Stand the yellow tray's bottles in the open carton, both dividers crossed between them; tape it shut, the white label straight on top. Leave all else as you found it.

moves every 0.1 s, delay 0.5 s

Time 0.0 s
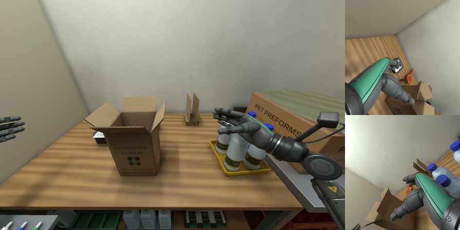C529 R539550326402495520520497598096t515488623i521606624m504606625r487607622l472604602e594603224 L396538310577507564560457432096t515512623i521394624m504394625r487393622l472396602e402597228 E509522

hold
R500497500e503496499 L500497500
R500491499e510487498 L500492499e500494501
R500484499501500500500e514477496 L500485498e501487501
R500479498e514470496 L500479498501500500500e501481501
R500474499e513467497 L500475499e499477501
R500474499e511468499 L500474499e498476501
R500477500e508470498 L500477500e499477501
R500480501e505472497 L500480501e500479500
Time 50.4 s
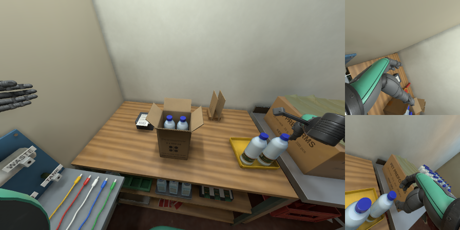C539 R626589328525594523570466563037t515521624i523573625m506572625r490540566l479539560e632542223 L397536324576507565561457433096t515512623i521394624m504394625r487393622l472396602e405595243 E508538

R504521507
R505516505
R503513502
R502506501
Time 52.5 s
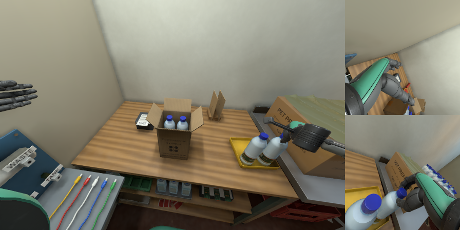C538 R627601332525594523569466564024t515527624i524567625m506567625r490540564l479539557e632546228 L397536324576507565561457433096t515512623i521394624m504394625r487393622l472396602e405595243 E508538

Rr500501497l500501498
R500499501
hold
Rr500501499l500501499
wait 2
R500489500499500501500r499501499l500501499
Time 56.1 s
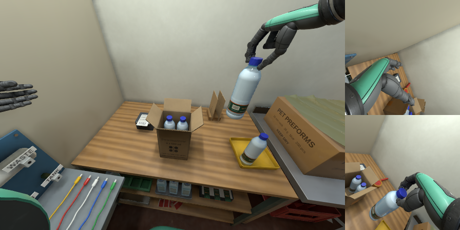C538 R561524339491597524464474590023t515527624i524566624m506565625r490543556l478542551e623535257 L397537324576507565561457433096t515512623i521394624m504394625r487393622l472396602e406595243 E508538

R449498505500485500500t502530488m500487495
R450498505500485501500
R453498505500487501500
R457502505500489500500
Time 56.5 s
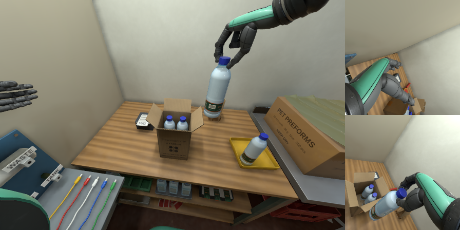C539 R539524342486597522445474579023t515527624i524566624m506565625r490543556l478542551e614535269 L397537324576507565561457433096t515512623i521394624m504394625r487393622l472396602e406595242 E508538

R462504504501492500500
R467506503501496501500
R470508502
R474508502
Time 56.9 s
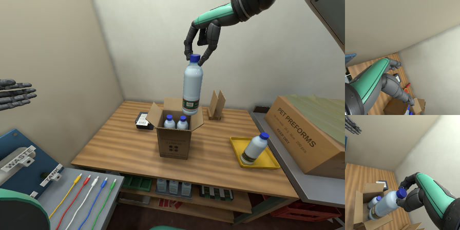C539 R518523344481597517429475566023t515527624i524566624m506565625r490543556l478542551e602532280 L397536324576507565561457433096t515512623i521394624m504394625r487393622l472396602e405595243 E508538

R484504501500500500500
hold
hold
hold
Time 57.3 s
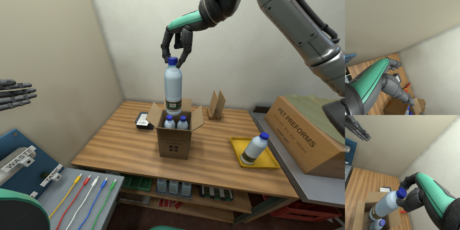C539 R502526345480597516423474558023t515527624i524566625m506565625r490543556l478542551e591532287 L397536324576507565561457433096t515512623i521394624m504394625r487393622l472396602e405595243 E508538

hold
hold
R500498498
hold
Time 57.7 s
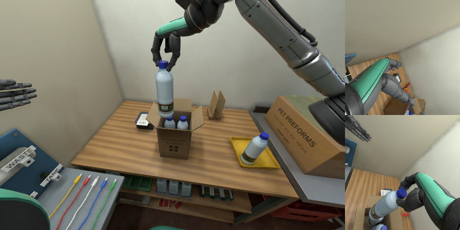C539 R496528346480597516423475558023t515527624i524566625m506565625r490543556l478542551e587533289 L397536324576507565561457433096t515512623i521394624m504394625r487393622l472396602e405595243 E508538

hold
hold
R501509499500500502500
R502521500500500503500e510513496
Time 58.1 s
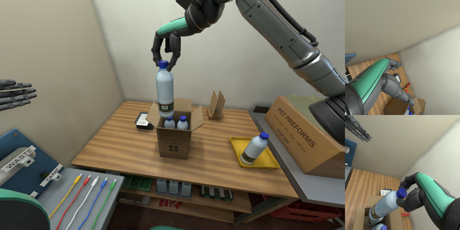C539 R496528346480597516423474558023t515527624i524566625m506565625r490543556l478542551e587533289 L397536324576507565561457433096t515512623i521394624m504394625r487393622l472396602e405595243 E508538

R502527501
R502525501500500501500
R500526499
R500526499
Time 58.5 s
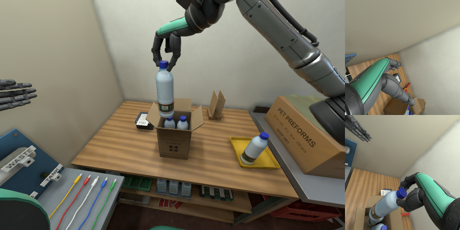C539 R496528346479597516423474558023t515527624i524566625m506565625r490543556l478542551e587533289 L397536324576507565561457433096t515512623i521394624m504394625r487393622l472396602e405595243 E508538

R500527499
R500530499
R501536500500500501500
R501542500
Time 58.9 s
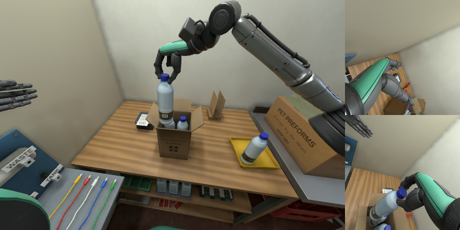C539 R497540346477596516424472558023t515527624i524566625m506565625r490543556l478542551e591539287 L397536324576507565561457433096t515512623i521394624m504394625r487393622l472396602e405595243 E508538

R500545500
R500546500499500500500e505519491
R500546499e504518491
R500546499e503519491
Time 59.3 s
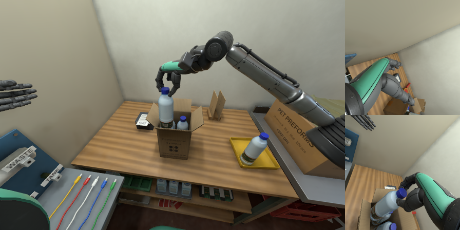C539 R497553346477596516424472558023t515527624i524566625m506565625r490543556l478542551e593546285 L397536324576507565561457433096t515512623i521394624m504394625r487393622l472396602e405595243 E508538

R500546499499500501500e501520491
R501542500e500518492
R501533500e500514493
R500525499e500510495
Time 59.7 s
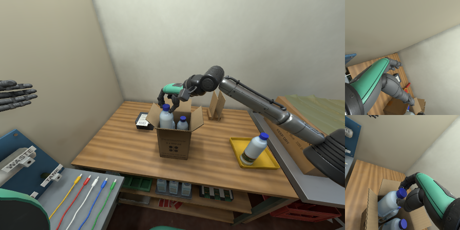C539 R497571346476596515424472558023t515527624i524566625m506565625r490543556l478542551e595556282 L397536324576507565561457433096t515512623i521394624m504394625r487393622l472396602e405595243 E508538

R500516499
R500512499
R500506499
hold
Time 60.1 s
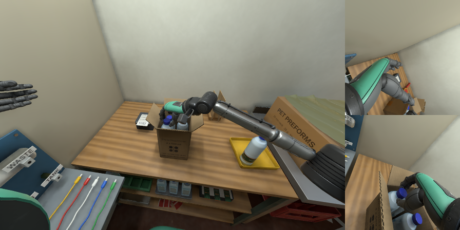C539 R497593346475596514424472559023t515527624i524566625m506565625r490543556l478542551e596565278 L397537324576507565561457433096t515512623i521394624m504394625r487393622l472396602e406595242 E508538

R501501500
hold
R501502501t502523492i498489497m500490496
Rt500508498i499496499m500496499
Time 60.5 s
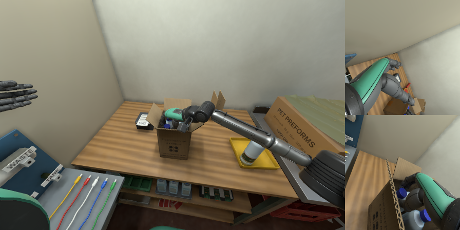C539 R497600346475596514424472559023t515527624i524566625m506565625r490543556l478542551e596568276 L397537324576507565561457433096t515512623i521394624m504394625r487393622l472396602e406595242 E508538

Rt500499500i500501500m500501500
Rt500499500i500501500m500501500
Rt500499500i500502500m500502500
Rt500498500i500502500m500502500
R500501500t500494500i500505500m500505500r500499501l500499501
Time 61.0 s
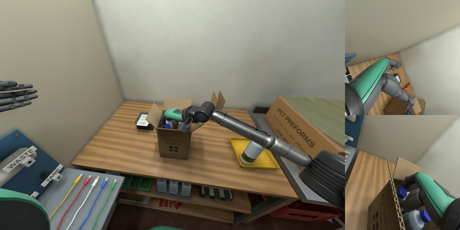C538 R497600346475596514424471559024t515527624i524566625m506566625r490543556l478542551e596568277 L397537324576507565561457433096t515512623i521394624m504394625r487393622l472396602e406595243 E508538

Rt500494500i500507500r500498504l500500503
Rt500496500i500504500r500499503l500499504
Rt500499500i500500501r500499507l501497504
Rt500501500l501498505
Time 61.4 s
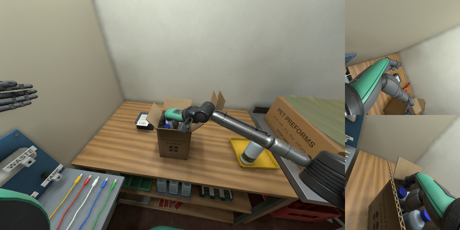C538 R497600346475596514424472559028t515525624i524569625m506568625r490543556l478542551e596568277 L397537324576507565561457433096t515512623i521394624m504394625r487393622l472396602e406595243 E508538

Rl501500503
Rr500500502l500500503
Rr500500502
R501498499
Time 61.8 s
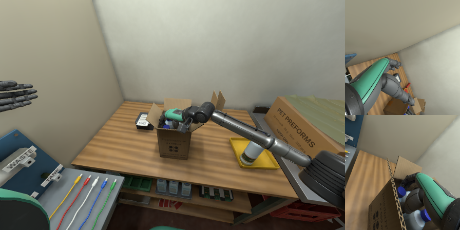C538 R497601346475596514424472559039t515519624i524575625m506572625r490541559l478541554e595568276 L397537324576507565561457433096t515512623i521394624m504394625r487393622l472396602e406595243 E508538

R501495499l501500501
R500493500
R500495500
hold
hold
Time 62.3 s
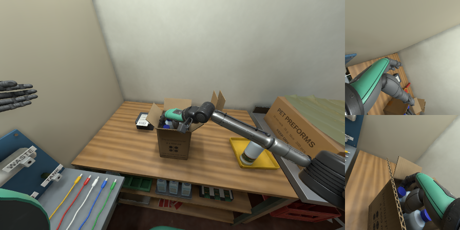C538 R497601346475596514424472559037t515520624i524573626m506573625r490541566l478539559e595568276 L397537324576507565561457433096t515512623i521394624m504394625r487393622l472396602e406595243 E508538

hold
hold
hold
R499500500
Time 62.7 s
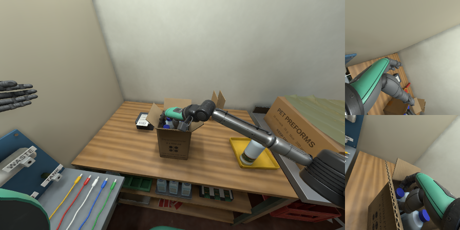C538 R497599346475596514424472559037t515520624i524573626m506573625r490541566l479539560e596568277 L397537324576507565561457433096t515512623i521394624m504394625r487393622l472396602e406595243 E508538

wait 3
R500484500
R500467500
R500456500
R502455500
R513458498
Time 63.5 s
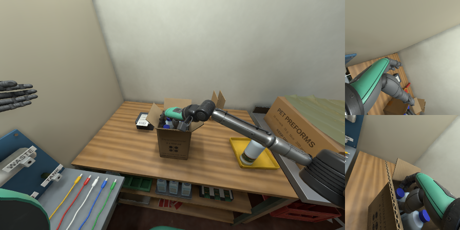C538 R497599346475596514424472559037t515520624i524573626m506573625r490541566l479539560e596568277 L397537324576507565561457433096t515512623i521394624m504394625r487393622l472396602e406595243 E508538

R527465496499500499500
R542478494
R551490492499500498500e532491477
R555498491e533492472
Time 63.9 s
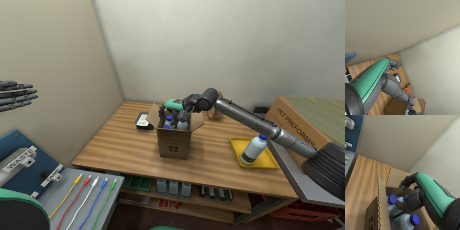C538 R497585346475596514424472559037t515520624i524573626m506573625r490541566l479539560e596564279 L397537324576507565561457433096t515512623i521394624m504394625r487393622l472396602e406595243 E508538

R555499491499499498500
R555500492499499498500
R554501492499500498500
R555501492498500498500
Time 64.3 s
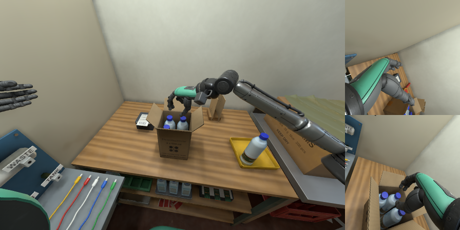C538 R510573344476596513424473559037t515520624i524573626m506573625r490541566l479539560e603558277 L397537324576507565561457433096t515512623i521394624m504394625r487393622l472396602e406595243 E508538

R555500492498500497500
R555500492
R554500492499500498500
R554500492499500498500
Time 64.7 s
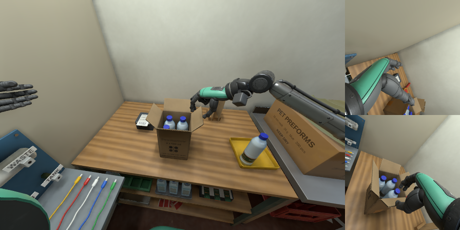C538 R533573341479597513423475559037t515520624i524573626m506573625r490541566l479539560e616555264 L397537324576507565561457433096t515512623i521394624m504394625r487393622l472396602e406595243 E508538

R554500492499500497500e511488476
R554500492499500497500e509488478
R554500492499500498500e507490480
R554500492499500498500
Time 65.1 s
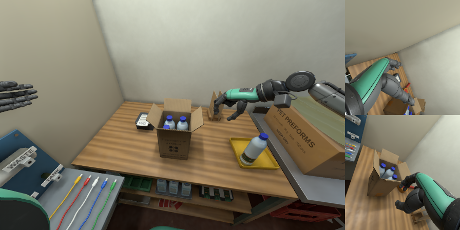C538 R556573338482598511423479560037t515520624i524573626m506573625r490541566l479539560e624553251 L397537324576507565561457433096t515512623i521394624m504394625r487393622l472396602e406595243 E508538

R555502492498500498500
R553505492498500498500
R549513493499500498500
R532529497500500498500
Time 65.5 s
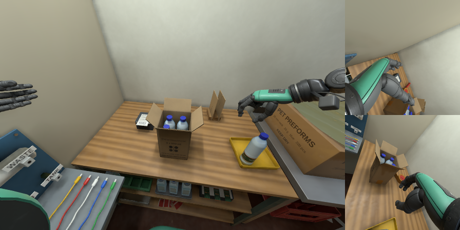C538 R579573334485598510422482560037t515520624i524573626m506573625r490541566l479539560e629548240 L397536324576507565561457433096t515512623i521394624m504394625r487393622l472396602e405595243 E508538

R513541501
R503531502499500499500
hold
hold
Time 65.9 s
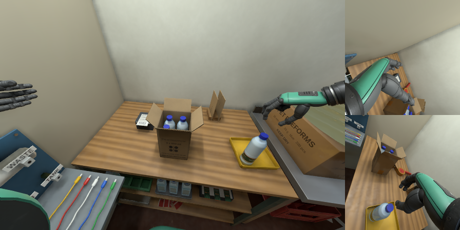C538 R602574331487599509422485560037t515520624i524573626m506573625r490541566l479539560e631545234 L397536324576507565561457433096t515512623i521394624m504394625r487393622l472396602e405595243 E508538

hold
hold
hold
R494511504t500496500i500504499m500505500
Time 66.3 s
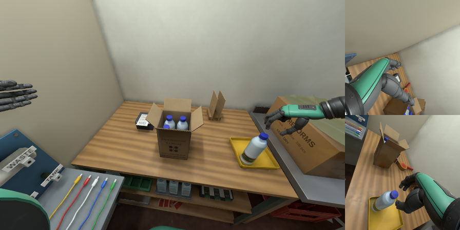C539 R608587331488599508421486560037t515520624i524573626m506573625r490541566l479539560e631547232 L397536324576507565561457433096t515512623i521394624m504394625r487393622l472396602e405595243 E508538

R490522507501499499500
R490526506
R495523504
R498519502
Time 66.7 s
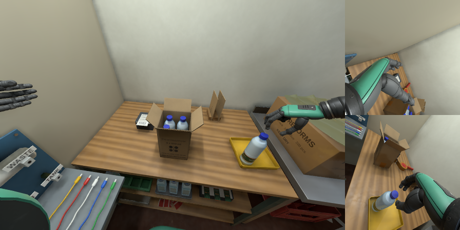C538 R608587331489599508421486560037t515520624i524573626m506573625r490541566l479539560e631547233 L397536324576507565561457433096t515512623i521394624m504394625r487393622l472396602e405595243 E508538

R499515501
hold
R500502500
hold
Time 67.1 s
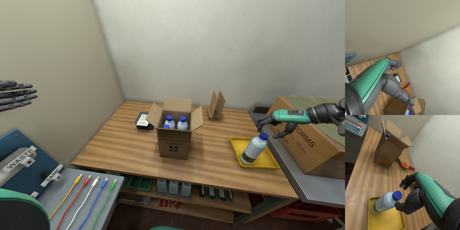C539 R605595333489599509421486559045t515517624i524577625m506577625r490541566l479539560e630550234 L397536324576507565561457433096t515512623i521394624m504394625r487393622l472396602e405595243 E508538

hold
Rt500506500i500495500m500494500
Rt500512500i500490500m500489500
Rt500512500i500489500m500488500
